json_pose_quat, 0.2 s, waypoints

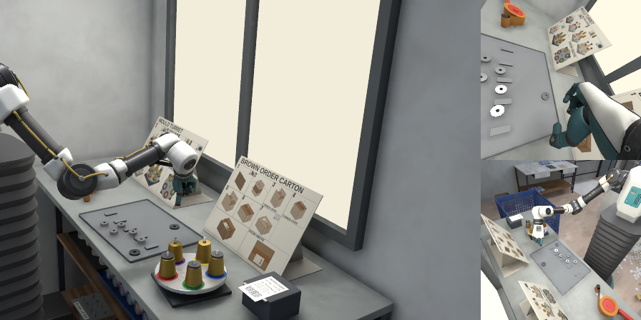R 512 -353 146, -1 1 -100, 68 73 0, 29, tips 16 17 107, 16 77 107, 6 44 74, -10 40 66, -21 39 59. Base. Camera -485 -1585 827, 68 66 -31, 71 -70 7
{"arm": {"position": [0.512, -0.353, 0.146], "rotation": [0.004, -0.366, -0.931, -0.002], "gripper": 0.029, "thumb": [0.016, 0.017, 0.107], "index": [0.016, 0.077, 0.107], "middle": [0.006, 0.044, 0.074], "ring": [-0.010, 0.040, 0.066], "little": [-0.021, 0.039, 0.059]}, "base": [0.000, 0.000, 0.000]}

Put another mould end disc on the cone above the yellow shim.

{"arm": {"position": [0.558, -0.282, 0.085], "rotation": [0.000, -0.354, -0.935, -0.001], "gripper": 0.028, "middle": [0.006, 0.043, 0.074], "little": [-0.021, 0.039, 0.060]}}
